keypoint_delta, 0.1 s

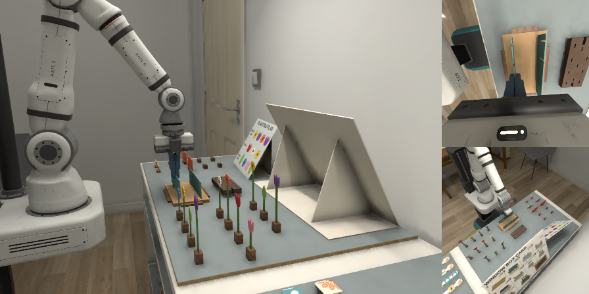R -141 282 938, 1 100 0, 96 -1 29, 1. Camera 359, 0 21 98, 100 1 0

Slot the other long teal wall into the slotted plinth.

R500503500504501501496501499
